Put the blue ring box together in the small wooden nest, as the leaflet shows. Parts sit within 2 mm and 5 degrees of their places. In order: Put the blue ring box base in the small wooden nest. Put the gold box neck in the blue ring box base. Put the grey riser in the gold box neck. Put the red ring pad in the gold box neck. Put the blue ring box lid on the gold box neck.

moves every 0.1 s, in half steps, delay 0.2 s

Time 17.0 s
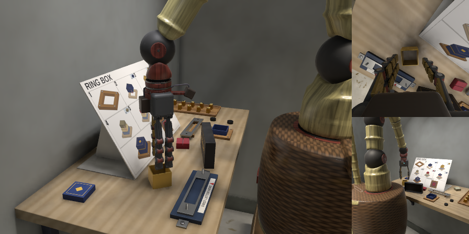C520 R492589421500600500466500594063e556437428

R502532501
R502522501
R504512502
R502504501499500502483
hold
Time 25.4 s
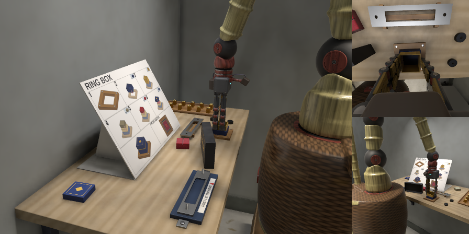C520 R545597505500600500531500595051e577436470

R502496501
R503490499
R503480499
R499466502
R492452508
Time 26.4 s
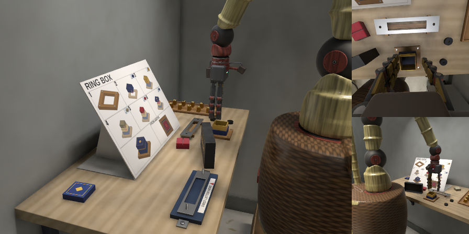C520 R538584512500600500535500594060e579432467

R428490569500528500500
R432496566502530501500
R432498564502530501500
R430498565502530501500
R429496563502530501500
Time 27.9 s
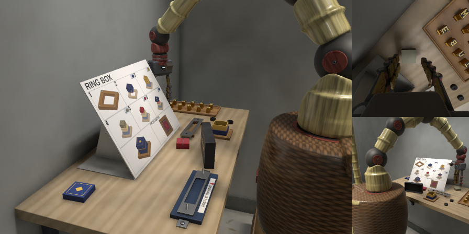C520 R485591551501600499585499553057e547460493

R503498499502500501500
hold
hold
R500504496
R502514495
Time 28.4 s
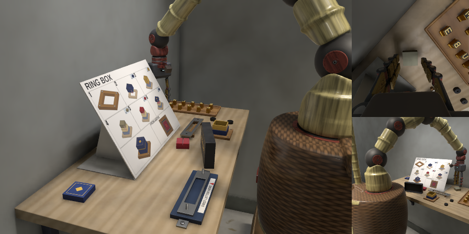C520 R484593551500600500585500553057e546461493

R502528495500502500500
R504532495
R504526495
R502514496500500500483
R502504496
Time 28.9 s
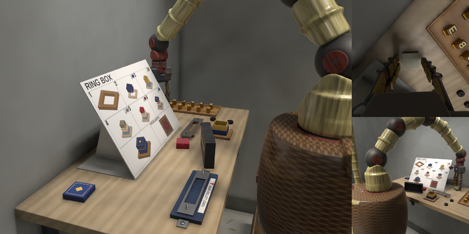C520 R484599550500600500585500552057e544465494

R502500496
hold
hold
hold
hold
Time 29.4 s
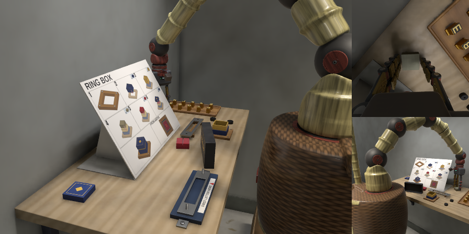C520 R484601550500600500585500552046e544466495

hold
R501496498502500501495
hold
hold
R502486496
R506474496
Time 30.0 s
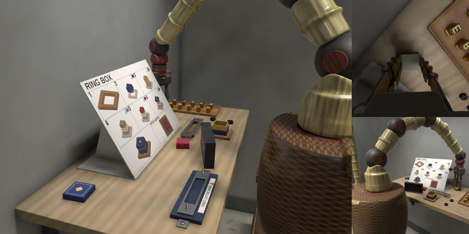C520 R484601550500600500585500552044e544465495

R518456493499498502500
R538444488499494502500
R561440481498486504500
R577442473496482505500
R584454463496478505500
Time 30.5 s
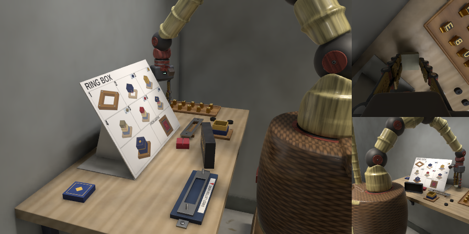C520 R489592549499600500583501555044e551455491

R583464456496474505500
R578474447498472505500
R573478443497472507500
R570480439497472507500
R570480439497472507500
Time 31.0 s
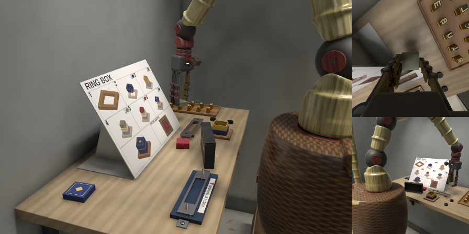C520 R508583539494600498571506570044e564443484

R570480439499472508500
R571480437499472508500
R572484436499472508500
R574490436499474508500
R570502439499478506500
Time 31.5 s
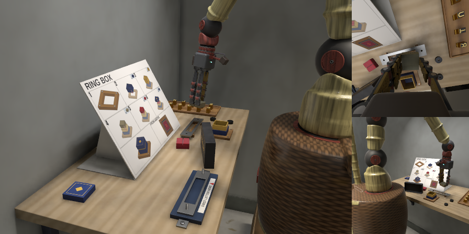C520 R528579522486599494548512587044e582432470

R564514445500480504500
R551526455498484504500
R536528468499490502500
R521526481500494500500
R512518488
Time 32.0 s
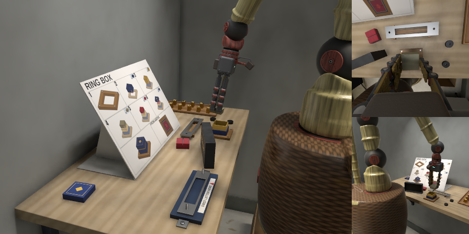C520 R544582508482598491531515594044e590430463

R507510494
R503504497
hold
hold
hold
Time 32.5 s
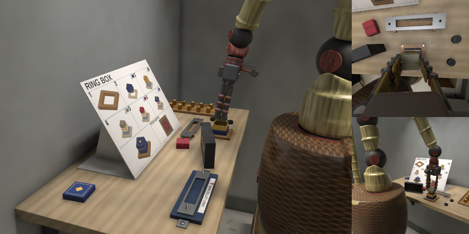C520 R546586506482598491529514595044e589432464

R501504498
R501512498
R501512498
R500508500
R504502502
R506500501
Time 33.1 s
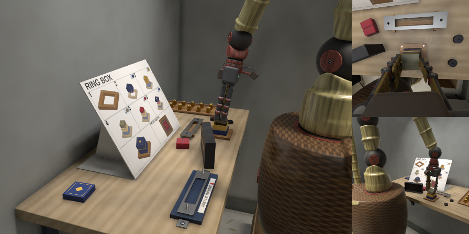C520 R546589506482598491529514595044e588433466

R506498501503500499500
R505500498505500493500
R502502496508500486500
R498504495511500481500
R493504495511500479500
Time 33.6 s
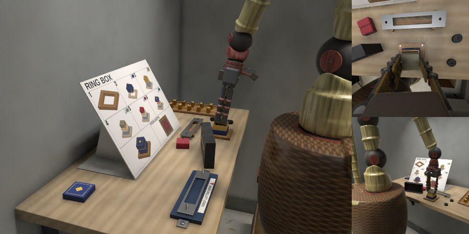C520 R547590506484598492529512595044e588433466

R494506493511500481500
R495508496507500488500
R499508497
R500504500
hold
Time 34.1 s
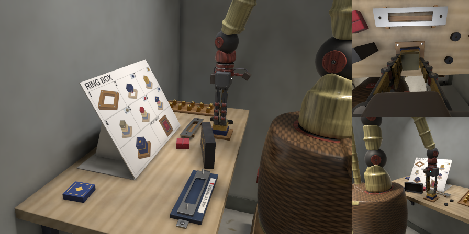C520 R545592505500600501530499595044e580433466

hold
R503500499500500500511
hold
hold
hold
hold
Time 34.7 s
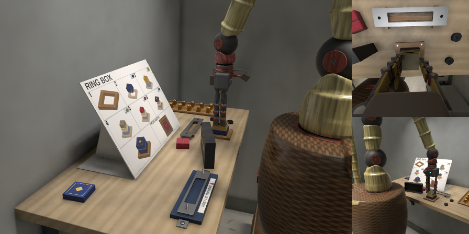C520 R545593505500600500530500595045e580433467

hold
R501498498
hold
R501494498
R499484497
